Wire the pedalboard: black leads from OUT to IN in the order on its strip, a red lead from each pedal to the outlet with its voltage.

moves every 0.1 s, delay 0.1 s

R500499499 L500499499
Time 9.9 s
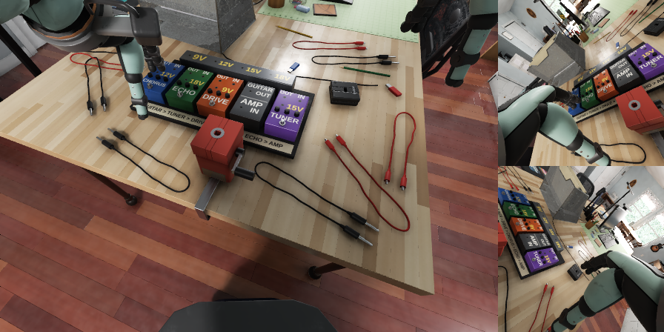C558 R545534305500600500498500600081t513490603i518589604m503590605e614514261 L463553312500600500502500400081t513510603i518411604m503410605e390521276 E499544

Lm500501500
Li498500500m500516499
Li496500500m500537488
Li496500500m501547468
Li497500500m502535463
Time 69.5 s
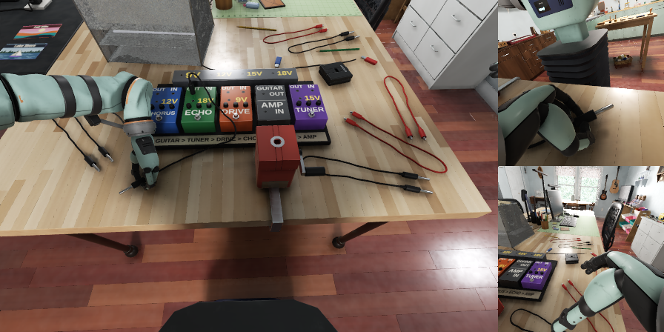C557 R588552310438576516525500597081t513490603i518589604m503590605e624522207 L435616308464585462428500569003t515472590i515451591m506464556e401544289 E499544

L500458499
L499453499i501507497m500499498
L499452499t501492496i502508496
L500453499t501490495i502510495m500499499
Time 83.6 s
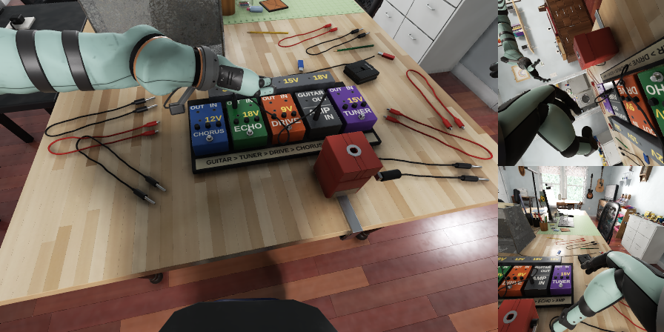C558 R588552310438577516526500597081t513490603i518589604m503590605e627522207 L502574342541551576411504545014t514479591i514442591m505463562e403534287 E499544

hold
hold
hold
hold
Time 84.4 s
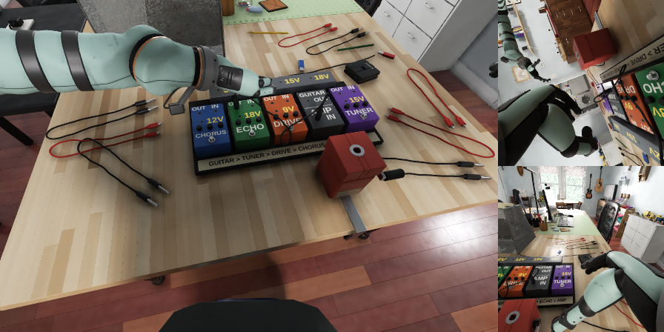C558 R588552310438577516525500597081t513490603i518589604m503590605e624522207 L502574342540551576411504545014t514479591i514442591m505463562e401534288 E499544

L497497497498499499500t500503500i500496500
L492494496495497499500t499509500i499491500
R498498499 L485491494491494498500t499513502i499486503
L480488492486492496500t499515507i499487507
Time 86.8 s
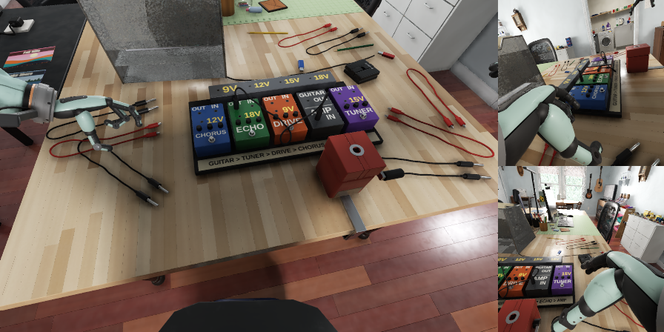C557 R588552310438576516525500597081t513490603i518589604m503590605e624522208 L432593319550582470439508421041t513497598i512424599m505463562e369535252 E499544

L484530494489494497500
L491524496494496498500
L496516498497498500500
L499509499
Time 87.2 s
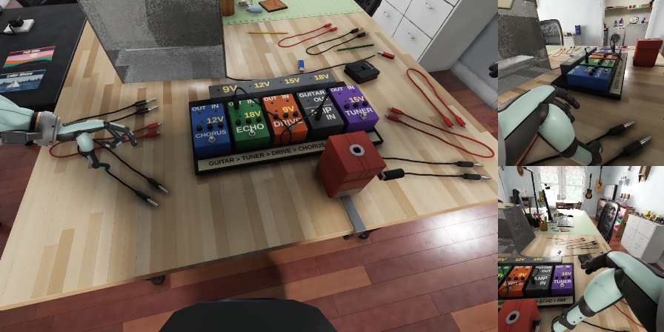C557 R588552310438576516525500597081t513490603i518589604m503590605e624522207 L427604318554576464445500417041t513497598i512424599m505463562e369540253 E499544

L500503499
hold
hold
L504500498500501500500
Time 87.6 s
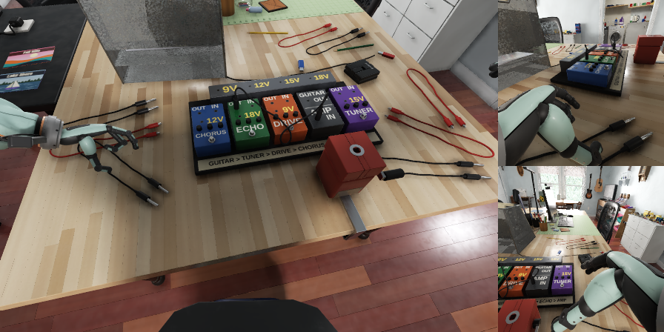C557 R588552310438576516525500597081t513490603i518589604m503590605e624522208 L427605318554576464445500417041t513497598i512424599m505463562e369540253 E499544

L509503496500502500500
L516506493501503500500
L522508490501504500500
L524510489500504501500
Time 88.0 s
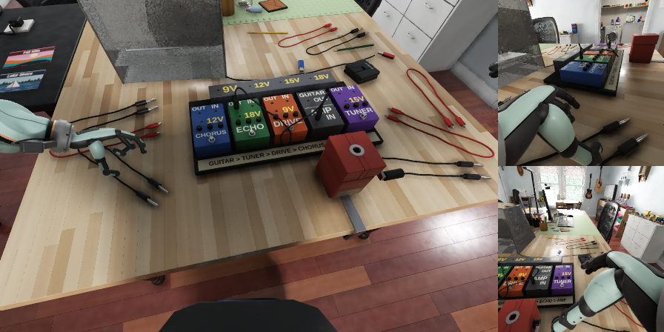C557 R588552310438576516525500597081t513490603i518589604m503590605e624522208 L433608316553576463442501419041t513497598i512424599m505463562e369541254 E499544

L523510489500504501500
L519511491501503500500
L513512494500502500500
L507511496500501500500
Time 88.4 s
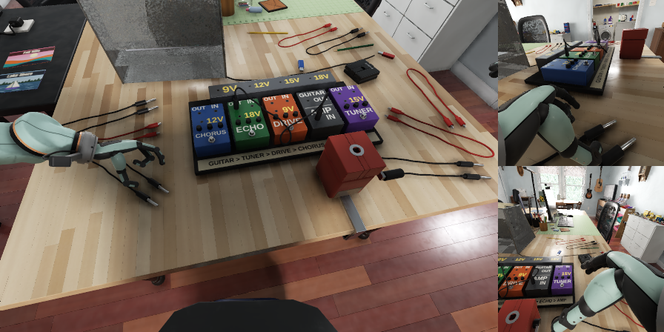C557 R588552310438576516525500597081t513490603i518589604m503590605e624522208 L441613312550577460438500422041t513497598i512424599m505463562e370544257 E499544

L503510497
L501508498
L501505499t500498498i501502497
L502502500t500495500i501505500
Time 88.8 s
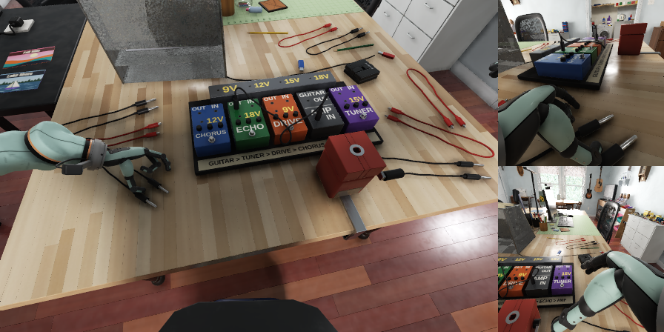C557 R588552310438576516525500597081t513490603i518589604m503590605e624522208 L443618311550577460437500422040t513497598i513425599m505463562e371547259 E499544

L504501502t500489499i501511499m500500497
L505501503t500483498i501517498
L504501502t501485498i501515497
L503502500t501488497i501510497m501500497
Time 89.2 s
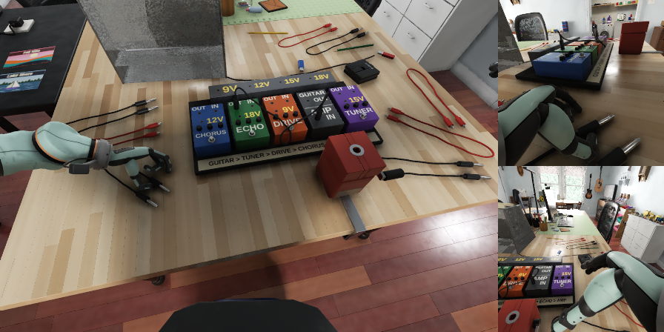C557 R588552310438576516525500597081t513490603i518589604m503590605e624522208 L445619312550577460437500422021t513484596i514439597m505463560e372548261 E499544

L502501498t500507496i499492497m500500503
Lt498511495i499490496
L499500497t499504496i500498496
L498500497t500501498i500499497
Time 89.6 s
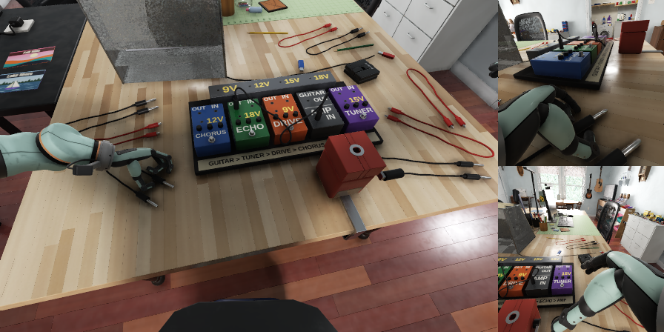C557 R588552310438576516525500597081t513490603i518589604m503590605e624522208 L446620312550577460437500422024t513486591i513436593m505464562e372549261 E499544

L497499498i500503499
L497499498i500501500
L497499497t500497500i501505500m500500499
L498499496t500499500i500501501m501500500
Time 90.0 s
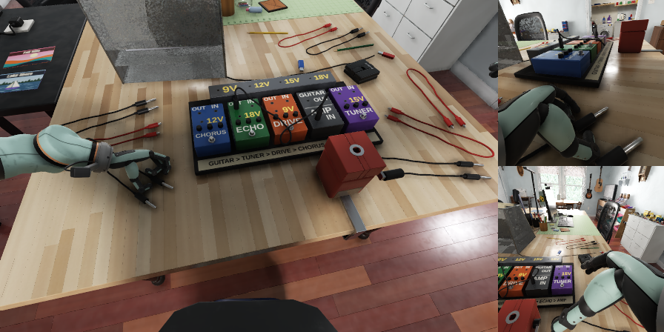C557 R588552310438576516525500597081t513490603i518589604m503590605e624522207 L444620311550577460437500422022t514485590i514439591m505463562e372549260 E499544

L498499496t500496500i500504501
L498498497t500496500i500504500m500500501
L498498497
L498499497t500496500i500502500
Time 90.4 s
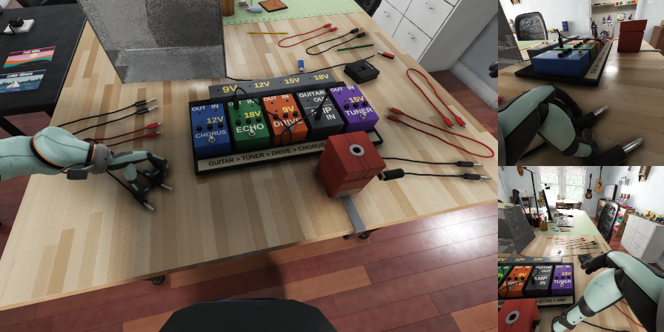C557 R588552310438576516525500597081t513490603i518589604m503590605e624522208 L443620310550577460437500422015t514481590i514443591m505463562e371549259 E499544

L498499497t501497500
Lt501497500
Lt501498499i501505498m500500499
Lt501493497i502510496m500500497
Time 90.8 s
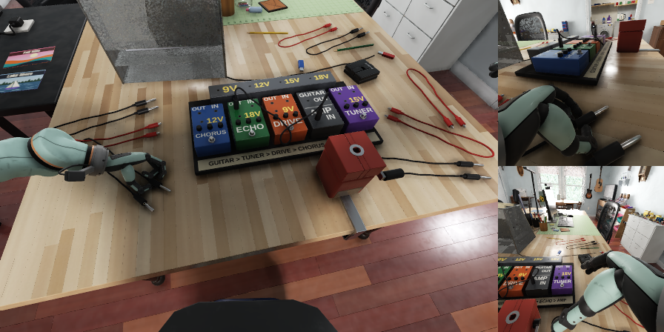C557 R588552310438576516525500597081t513490603i518589604m503590605e624522208 L443620309550577460437500422011t514477590i514444592m505463563e371548259 E499544

Lt501489495i503513494
Lt501487495i502512495m500500497
Lt501487495i501511495m500500497
hold
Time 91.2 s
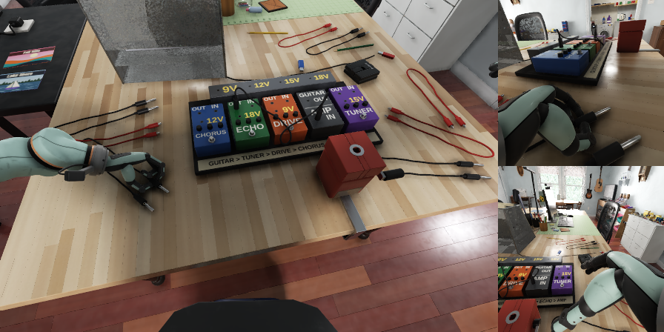C557 R588552310438576516525500597081t513490603i518589604m503590605e624522208 L443620309550577460437500422004t515473589i516451590m505463559e371548259 E499544

L500497499t501487494i500513493m500500497
L500493499t502490495i495509495
L500484498m500500498
L500475498t503491495m500500498
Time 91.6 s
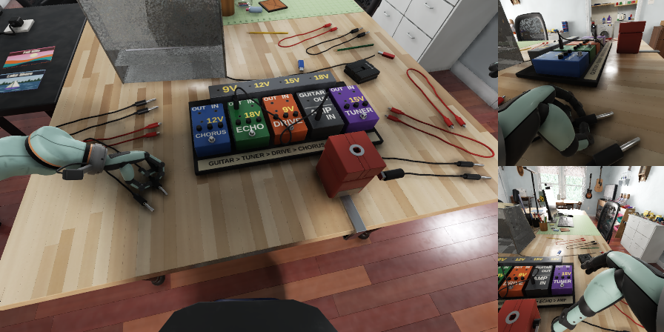C557 R588552310438576516525500597081t513490603i518589604m503590605e624522207 L443617309550577460437500422003t514473590i515451591m505463555e370546258 E499544

L500465499t502492496i502508495m500500498
L500458499t502491495i502509494
L500454499t501489494i502511493m500499498
L500452499t501488493i502512492
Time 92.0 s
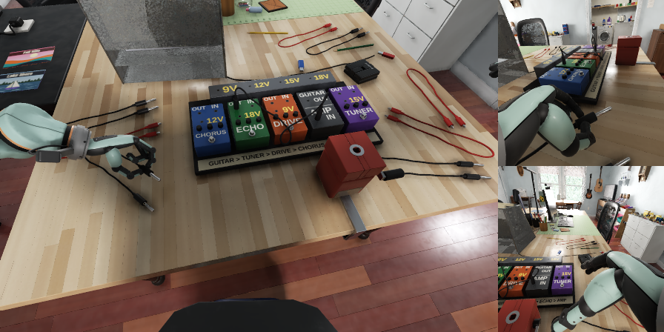C557 R588552310438576516525500597081t513490603i518589604m503590605e624522208 L443602309550577460437500422003t515473590i516451591m505463554e369539255 E499544

L500453499t502487493i502513492
L500457499i499513491
L500467499t502485492i501515490
L500478499t502485492i503515491
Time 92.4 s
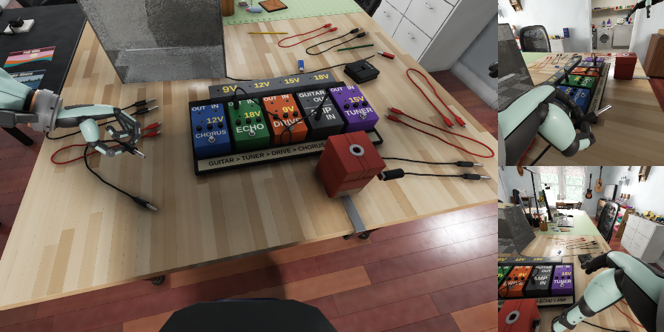C557 R588552310438576516525500597081t513490603i518589604m503590605e624522208 L443583309550577460438500422004t515473590i516451591m505462552e369531250 E499544

L500489500t502486493i502513492
Lt501491496i501509495
Lt501493497i501507496
hold
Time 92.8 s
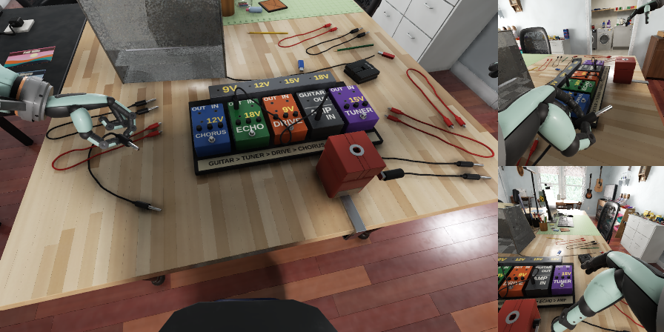C557 R588552310438576516525500597081t513490603i518589604m503590605e624522208 L443580309550577460437500422004t515473591i516452591m505462552e369530249 E499544

hold
hold
L495495500501500500500
L489491503503500501500
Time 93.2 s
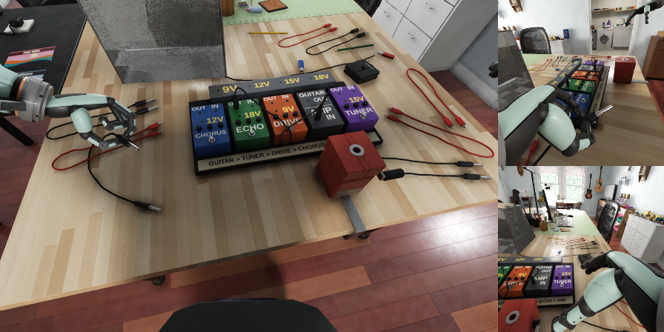C557 R588552310438576516525500597081t513490603i518589604m503590605e624522208 L443579309550577460437500422004t515473591i516452592m505462552e369530249 E499544

L480485506506499502500
L470478509508499503500
L463472512510499504500
L458469515511499504500
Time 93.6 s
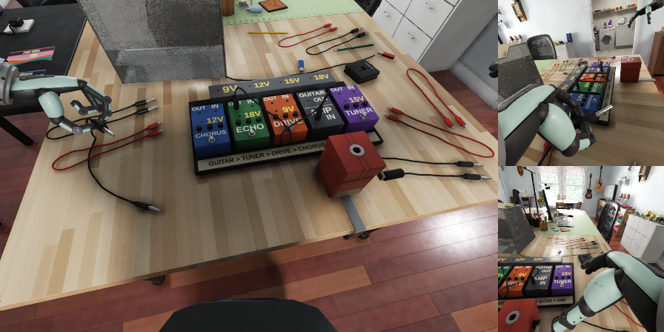C557 R588552310438576516525500597081t513490603i518589604m503590605e624522208 L432572313548582469438506422004t515473591i516452592m505462552e368528244 E499544

L455468515512499504500t501491496i501509495
L455468515512499504500t501490495i501510494
L455468515512498504500t502488494i502512493
L456468515512498505500t502487493i503513492
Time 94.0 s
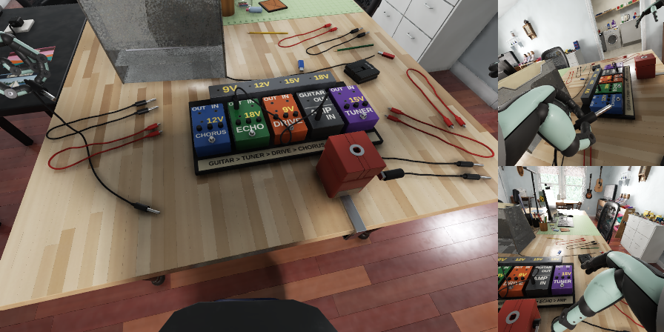C557 R588552310438576516525500597081t513490603i518589604m503590605e624522208 L410557322542590487439518423004t515473591i515452591m505462552e367525239 E499544

L459465515512498505500t502485492i503514491
L463462513512498505500t502484492e503494506
L469458511512499505500e504493508
L477453510512499505500e505493510
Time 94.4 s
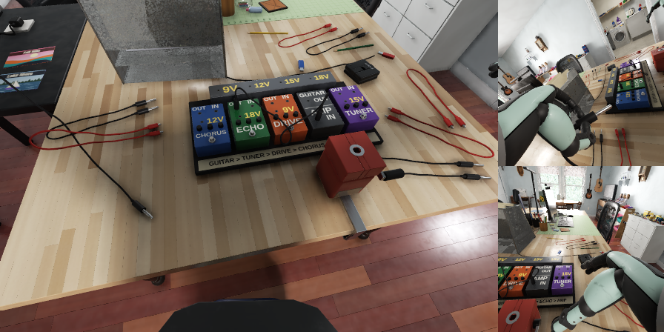C557 R588552310438576516525500597081t513490603i518589604m503590605e624522208 L393541329536593505439527425004t515473591i516452592m505462552e368523241 E499544

L484448508513498505500e505493510
L489445506513498504500e506491511
L493443504512498504500e508488512
L496442502512499505500e511485512
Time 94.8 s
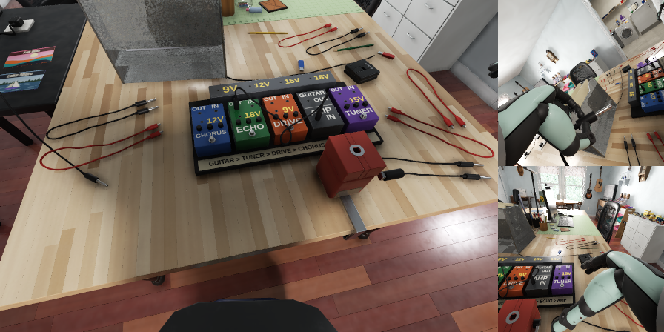C557 R588552310438576516525500597081t513490603i518589604m503590605e624522208 L387521333531593521439536429004t515473591i516452592m505462552e370520244 E499544

L500442499512499505500
L503443497513498504500
L506443495513498504500
L507444493512498504500
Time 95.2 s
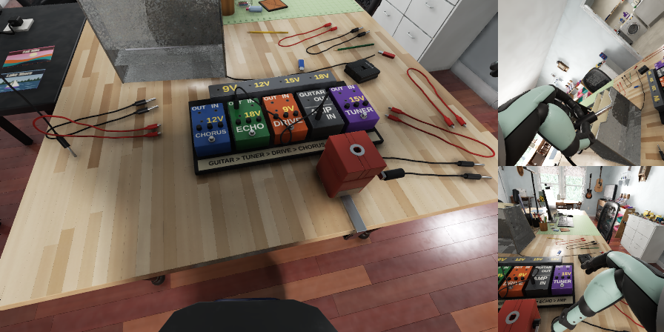C558 R588552310438576516525500597081t513490603i518589604m503590605e624522207 L387495333524589539438545436004t515473591i516452592m505462552e374513248 E499544

L507449494511498504500
L506458495509499503500
L504470496506499502500
L503481497504499502500
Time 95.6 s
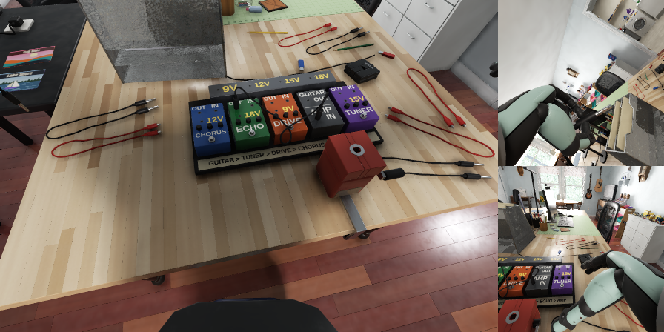C557 R588552310438576516525500597081t513490603i518589604m503590605e624522208 L389475331519584552437550441004t515473591i516452592m505462552e381504252 E499544

L501491498503500501500
hold
Li503515490
hold
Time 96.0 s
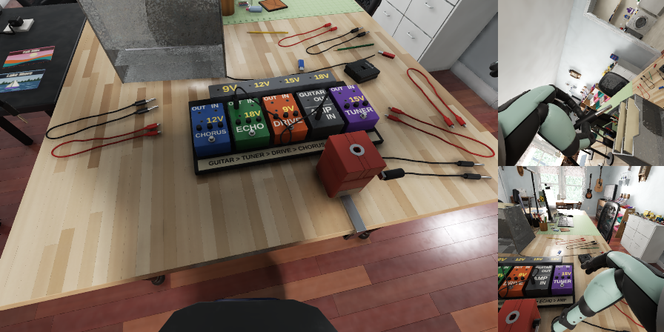C558 R588552310438576516525500597081t513490603i518589604m503590605e624522207 L390472331518582554436552443004t515473591i516452592m505462552e383502252 E499544

hold
hold
hold
hold
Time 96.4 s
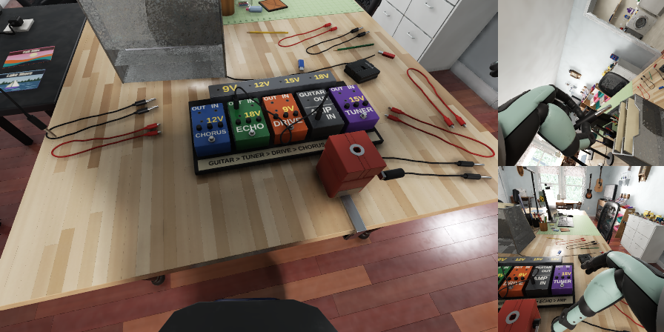C558 R588552310438576516525500597081t513490603i518589604m503590605e624522207 L390472331518582554436552443004t515473591i515452591m505462552e383502252 E499544

hold
hold
hold
hold
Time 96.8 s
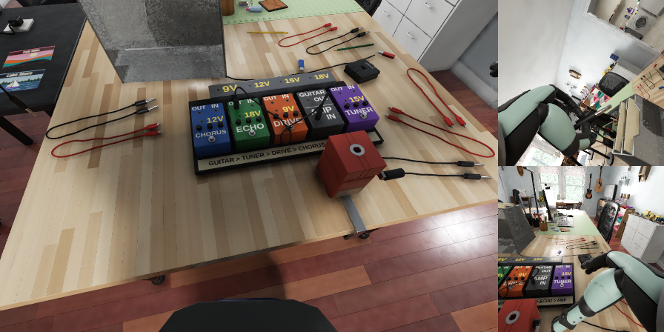C558 R588552310438576516525500597081t513490603i518589604m503590605e624522207 L390472331518582554436552443004t515473591i515452591m505462552e383502252 E499544

hold
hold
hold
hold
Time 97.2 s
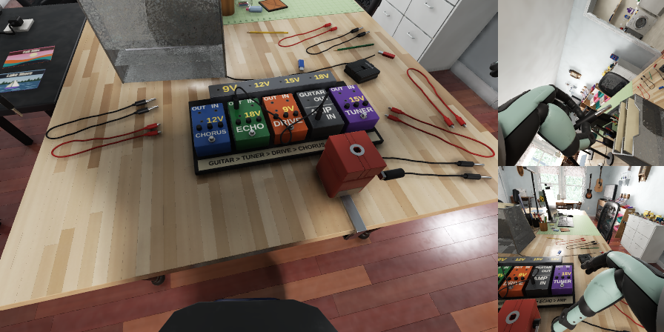C558 R588552310438576516525500597081t513490603i518589604m503590605e624522207 L390472331518582554436552443004t515473591i515452591m505462552e383502252 E499544

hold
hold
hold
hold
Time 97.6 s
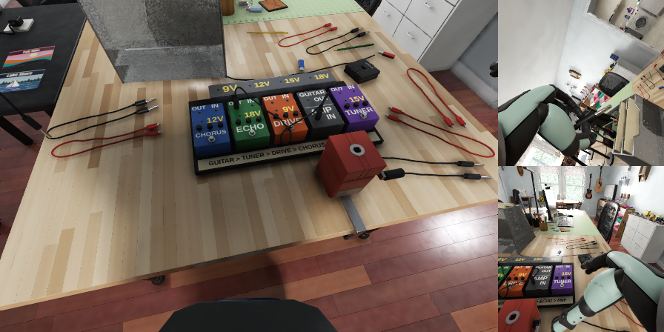C558 R588552310438576516525500597081t513490603i518589604m503590605e624522207 L390472331518582554436552443004t515473591i515452591m505462552e383502252 E499544

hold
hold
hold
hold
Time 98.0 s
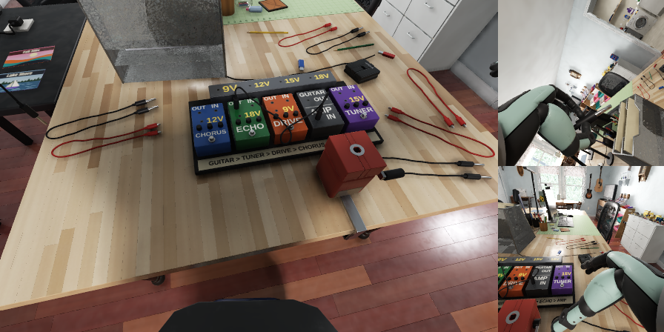C558 R588552310438576516525500597081t513490603i518589604m503590605e624522207 L390472331518582554436552443004t515473591i515452591m505462552e383502252 E499544

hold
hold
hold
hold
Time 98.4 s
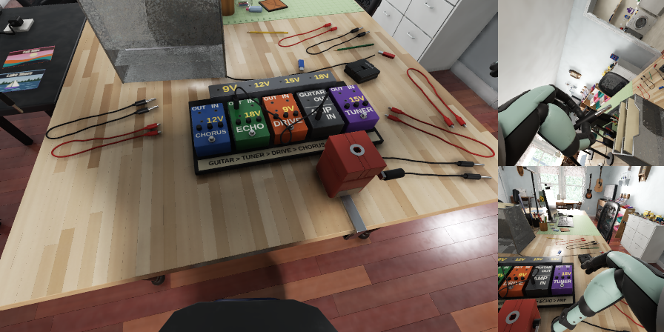C558 R588552310438576516525500597081t513490603i518589604m503590605e624522207 L390472331518582554436552443004t515473591i515452591m505462552e383502252 E499544

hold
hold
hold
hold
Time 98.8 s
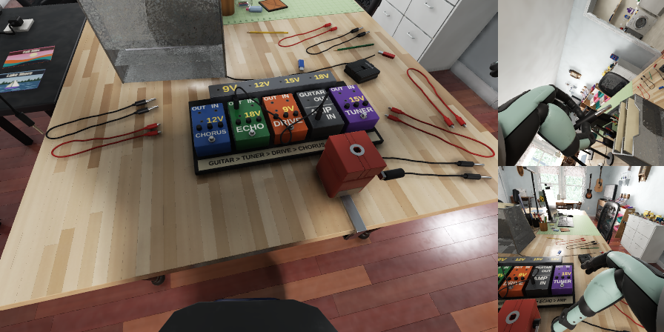C558 R588552310438576516525500597081t513490603i518589604m503590605e624522207 L390472331518582554436552443004t515473591i515452591m505462552e383502252 E499544

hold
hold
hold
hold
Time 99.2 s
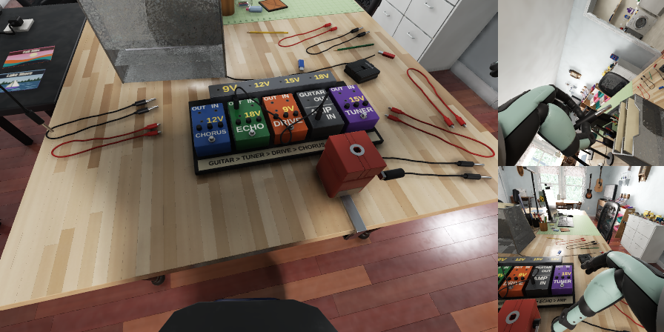C558 R588552310438576516525500597081t513490603i518589604m503590605e624522207 L390472331518582554436552443004t515473591i515452591m505462552e383502252 E499544

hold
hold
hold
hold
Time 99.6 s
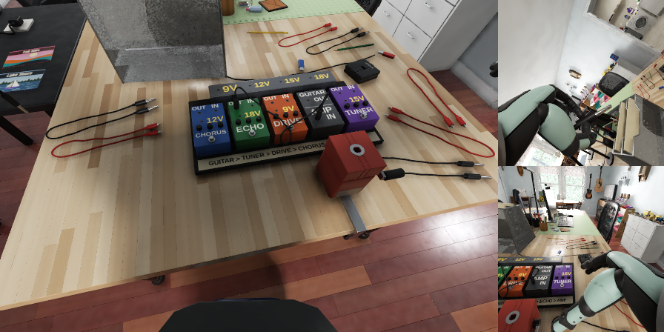C558 R588552310438576516525500597081t513490603i518589604m503590605e624522207 L390472331518582554436552443004t515473591i515452591m505462552e383502252 E499544

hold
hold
Lt501485492
hold
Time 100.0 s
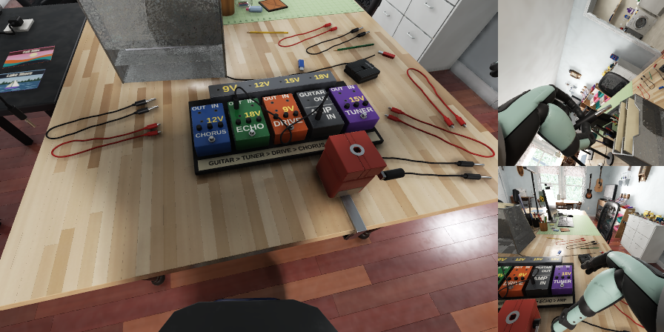C558 R588552310438576516525500597081t513490603i518589604m503590605e624522207 L390472331518582554436552443004t515473591i515452591m505462552e383502252 E499544

L501498498
L505498497500501500500
L510499495500502500500
L518500492500504500500
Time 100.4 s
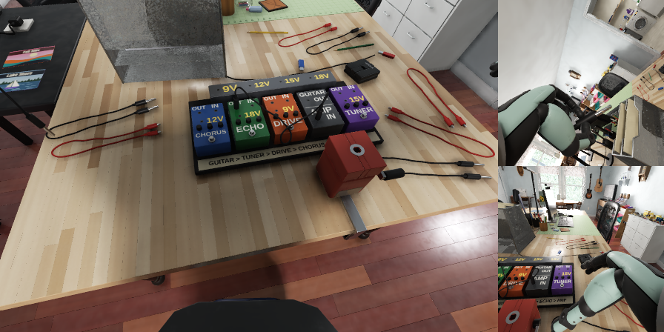C558 R588552310438576516525500597081t513490603i518589604m503590605e624522207 L392472330519582554435552444004t515473591i515452591m505462552e382503252 E499544

L526500490500505500500
L533500488500507500500
L538500486500508500500
L540501486500509500500
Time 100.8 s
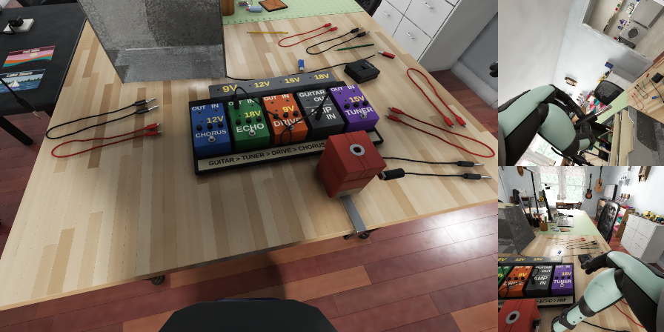C558 R588552310438576516525500597081t513490603i518589604m503590605e624522207 L404473327523582552431551449004t515473591i515452591m505462552e380505250 E499544

L540501486500509500500
L539501486500509499500
L539500485500509499500
L540500485500509500500e502498502
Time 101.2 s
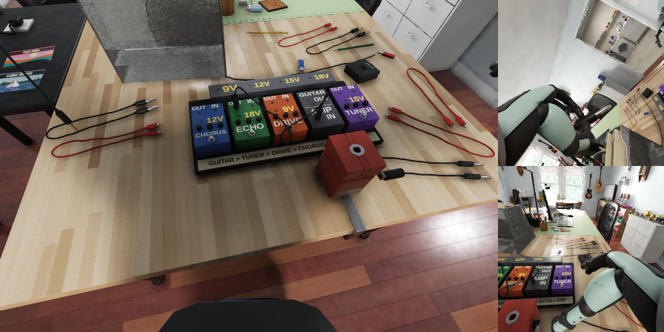C558 R588552310438576516525500597081t513490603i518589604m503590605e624522208 L422474321529582549425551458004t515473591i515452591m505462552e378506249 E499544

L540500486500509500500e503497503
L540500486500509500500
L540501486500509499500
L539501486500509499500
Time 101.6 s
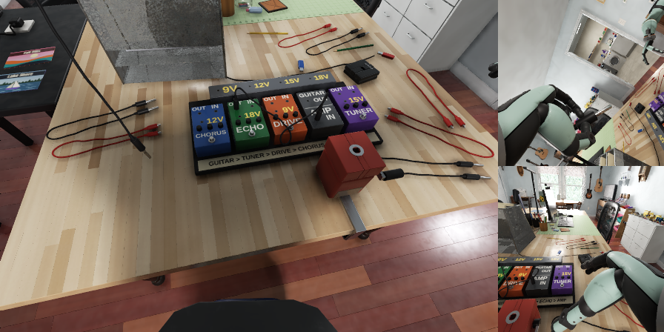C557 R588552310438576516525500597081t513490603i518589604m503590605e624522208 L440475315535582545420551469004t515473591i515452591m505462552e379506251 E499544

L538500486500508500500
L539501486499508500500
L540501486500509499500
L540500486500509499500
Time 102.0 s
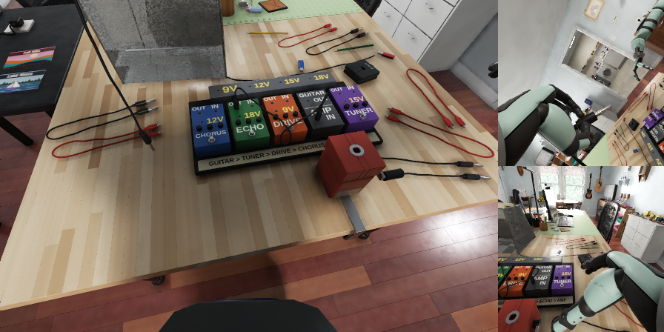C557 R588552310438576516525500597081t513490603i518589604m503590605e624522208 L458476309540582540417551478004t515473591i515452591m505462552e383504255 E499544

L539501486500509500500
L538501486500509500500t501487493i503513491
L537503486500508500500t500492496i502509494
L533509488500509499500t500493497i502508495e510499511
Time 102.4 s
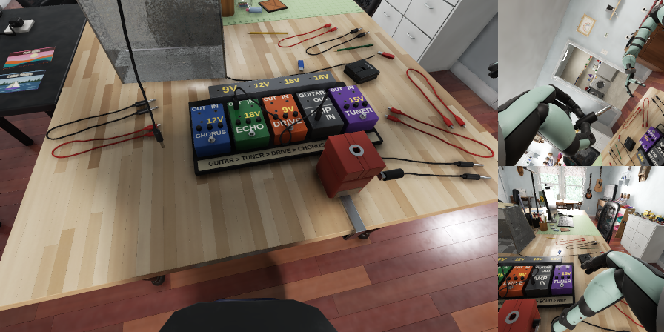C557 R588552310438576516525500597081t513490603i518589604m503590605e624522208 L475477303545583534414551490004t515473591i515452591m505462552e388502261 E499544

L526516490500509499500
L516525493500509500500
L506531495501510500500t500493497
L495535497500509499500t500492496
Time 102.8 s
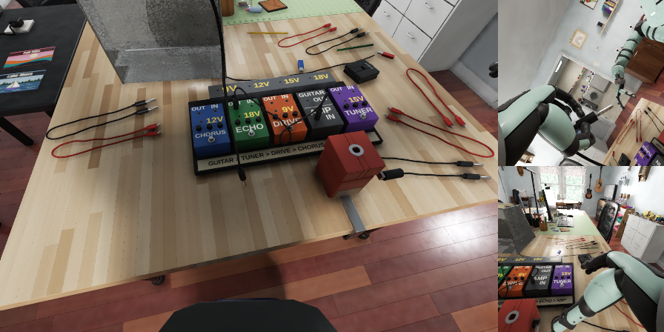C557 R588552310438576516525500597081t513490603i518589604m503590605e624522208 L486488299550582527414551503004t515473591i517452591m505462552e390505266 E499544

L486536498500509500500t501490496i501510494
L478534499500509500500t501489495i501511493
L473532499500509500500t501487494i501512492
L471530498500509500500t501486493i500513491
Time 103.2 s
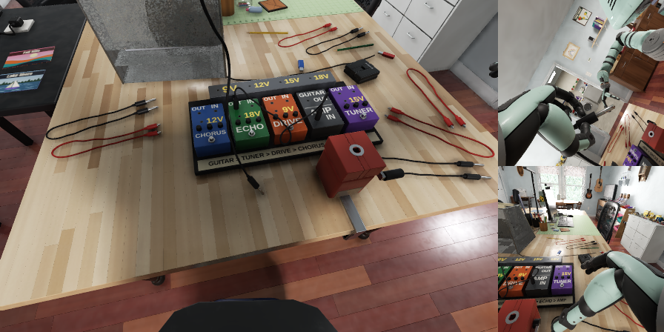C557 R588552310438576516525500597081t513490603i518589604m503590605e624522207 L479502299553582521415552513004t514473591i517452591m505462552e383514265 E499544

L470529498499509501500t502484492i502514490
L470529499499508501500t502484491
L471528499500508501500
L474525499500508501500
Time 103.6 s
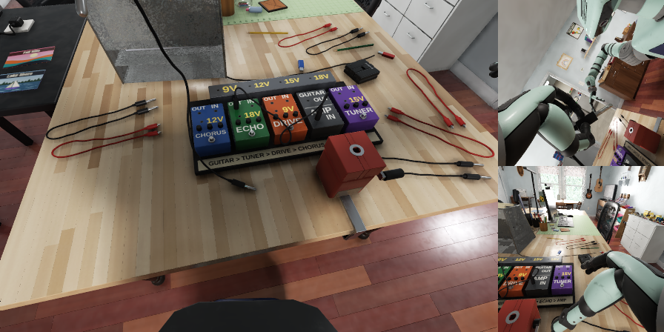C557 R588552310438576516525500597081t513490603i518589604m503590605e624522207 L467516299556582514418552524004t514473591i516452591m505462552e375523259 E499544

L478520499499506501500
L485513499500504501500
L491507498500503500500
L496502499t502486493i502513492
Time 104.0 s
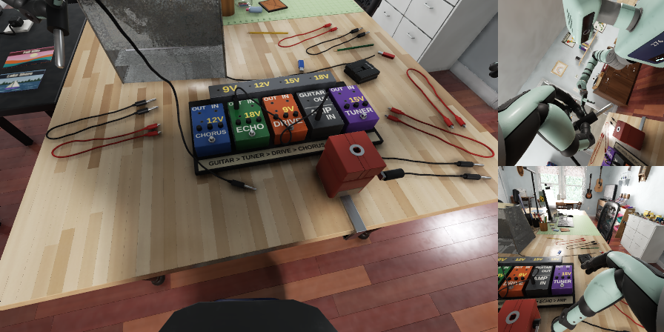C557 R588552310438576516525500597081t513490603i518589604m503590605e624522208 L459524298556582509420552531004t514473591i516452591m505462552e372528255 E499544

Lt501491496i501509495
L500499499500500501500t501493497i501507496
hold
hold
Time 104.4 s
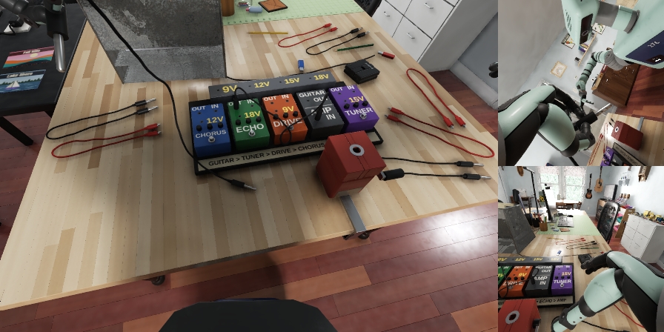C557 R588552310438576516525500597081t513490603i518589604m503590605e624522208 L458525298556582509420551531004t515473591i516452592m505462552e371528254 E499544

hold
hold
hold
L501501502502500500500
L503506507504499501500
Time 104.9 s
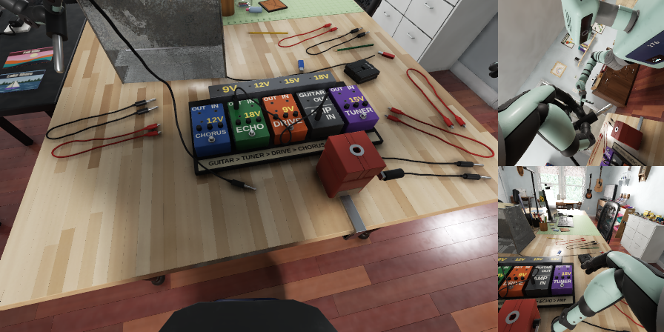C557 R588552310438576516525500597081t513490603i518589604m503590605e624522208 L458525299556582509420551531004t515473591i516452592m505462552e371528254 E499544

L505512514507499501500
L507517521511499502500
L510523528514499503500
L512528533516499503500t501491496i501509495
